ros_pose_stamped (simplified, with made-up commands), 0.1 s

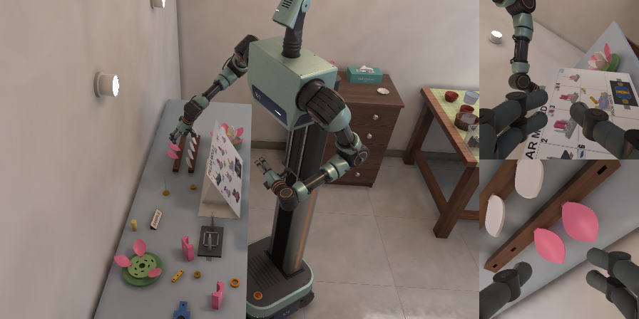R 285 -513 941, 19 -38 -90, 96 28 8, 50, tips 0 -34 145, 12 34 147, -12 33 147. L 139 13 1097, -15 -99 -8, -45 14 -88, 20, tips 0 19 145, 12 -18 147, -12 -18 146. Base. Camera 934 1043 2192, -43 -64 -64, -85 52 5
right_pose: {position: {x: 0.2850, y: -0.5131, z: 0.9415}, orientation: {x: 0.592, y: 0.776, z: -0.097, w: 0.195}}
right_gripper: {position: 0.0503}
right_thumb: {thumb_x: 0.0000, thumb_y: -0.0341, thumb_z: 0.1455}
right_index: {index_x: 0.0115, index_y: 0.0335, index_z: 0.1466}
right_middle: {middle_x: -0.0115, middle_y: 0.0331, middle_z: 0.1466}
left_pose: {position: {x: 0.1389, y: 0.0130, z: 1.0974}, orientation: {x: 0.125, y: -0.724, z: 0.644, w: 0.213}}
left_gripper: {position: 0.0200}
left_thumb: {thumb_x: 0.0000, thumb_y: 0.0188, thumb_z: 0.1452}
left_index: {index_x: 0.0115, index_y: -0.0185, index_z: 0.1467}
left_middle: {middle_x: -0.0115, middle_y: -0.0181, middle_z: 0.1462}
base: {forward: 0.0000, left: 0.0000, turn_left: 0.000}

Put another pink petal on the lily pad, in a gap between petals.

right_pose: {position: {x: 0.2824, y: -0.5307, z: 0.9297}, orientation: {x: 0.486, y: 0.843, z: -0.087, w: 0.213}}
right_gripper: {position: 0.0509}
right_thumb: {thumb_x: 0.0000, thumb_y: -0.0340, thumb_z: 0.1454}
right_index: {index_x: 0.0115, index_y: 0.0338, index_z: 0.1466}
right_middle: {middle_x: -0.0115, middle_y: 0.0334, middle_z: 0.1467}
left_thumb: {thumb_x: 0.0000, thumb_y: 0.0182, thumb_z: 0.1451}
left_index: {index_x: 0.0115, index_y: -0.0184, index_z: 0.1467}
left_middle: {middle_x: -0.0115, middle_y: -0.0180, middle_z: 0.1463}
base: {forward: 0.0001, left: 0.0000, turn_left: 0.000}
